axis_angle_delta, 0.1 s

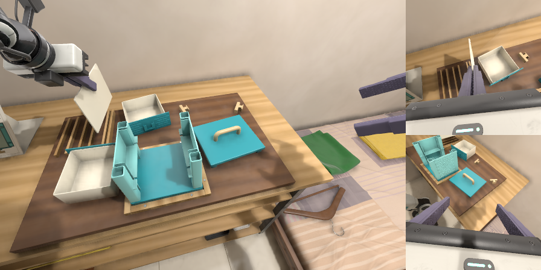R 419 -328 265, 40 58 -71, 82 -57 0, 128. L 589 311 214, 62 5 -78, 8 -100 0, 3. Base. Camera 149 -1 486, 67 -1 -74, -1 -100 0

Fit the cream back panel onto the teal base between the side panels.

right position: 0.0 0.0 0.0
left position: -1.8 -3.4 4.1; rotation: 0.00 -0.03 -1.00 15.0; gripper: 0.0
base: 0.0 0.0 0.0
